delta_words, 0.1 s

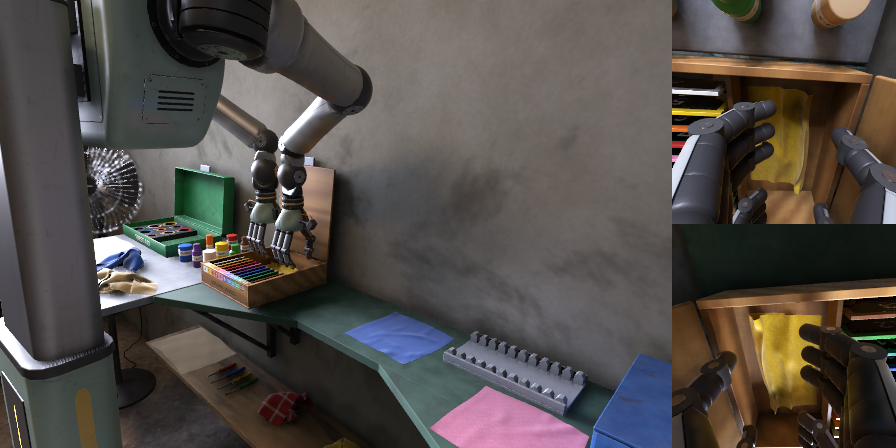R -108 379 1129, 2 100 3, -71 3 -71, 62, tips 0 -55 145, 23 23 147, 0 24 147, -23 23 147. L -191 380 1212, 2 100 3, 72 -4 70, 54, tips 0 55 145, 23 -16 146, 0 -16 146, -23 -16 147. Base. Camera 454, 1 24 97, 100 -2 0

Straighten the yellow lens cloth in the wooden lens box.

R left 1 down 3 close 3t500500500i500496500m500496500r500496500 L down 3 near 1 open 1t500500500i500500500m500500500r500500500 B500500500
